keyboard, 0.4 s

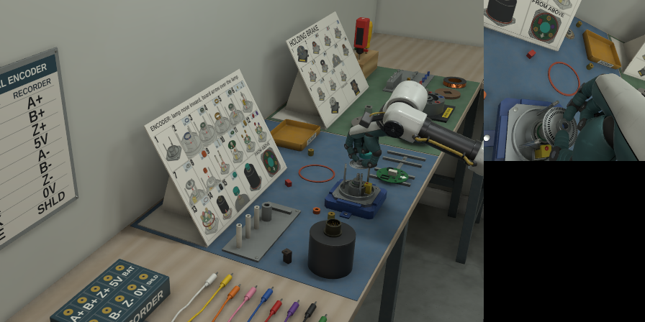R 289 690 1306, 0 100 -1, -55 1 83, 6, tips 18 32 106, 18 60 107, 7 44 65, -10 42 57, -22 41 53. Base. Camera 797, 0 46 89, 100 0 0

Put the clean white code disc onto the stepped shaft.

> f18 w5 e1 x3
